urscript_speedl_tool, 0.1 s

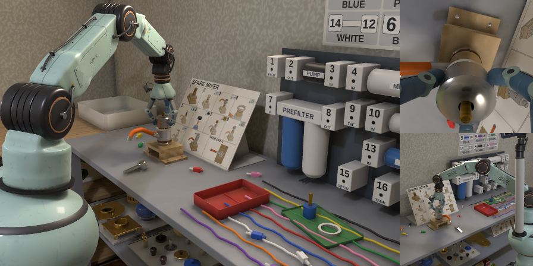R -142 405 1509, 0 100 1, 94 0 33, 54, tips 0 -35 145, 30 17 146, -30 17 145. Base. Camera 547, 0 29 96, 100 1 0

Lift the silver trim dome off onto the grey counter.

speedl(in_tool([-0.002, -0.004, -0.094, 0.00, 0.00, 0.00]), a=5)
rq_move(185)
set_thumb([0.000, 0.000, 0.000])
set_index([0.000, 0.000, 0.000])
set_middle([0.000, 0.000, 0.000])
set_base([0.000, 0.000, 0.00])
